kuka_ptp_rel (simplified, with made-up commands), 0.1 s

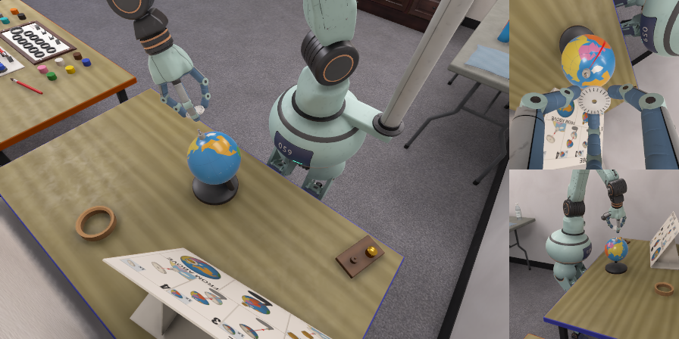R joints 35 11 109 19 74 -161, 324 -152 291, -11 39 -92, -43 81 39, 42, tips 0 -29 146, 25 15 146, -25 14 147. Torso joints 284. Base. Camera 662 270 741, -51 -35 -78, -63 78 6

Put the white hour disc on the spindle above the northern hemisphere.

PTP_REL {A1 0.25, A2 0.65, A3 -0.53, A4 -0.35, A5 -0.06, A6 0.05}
GRIP(27.1)
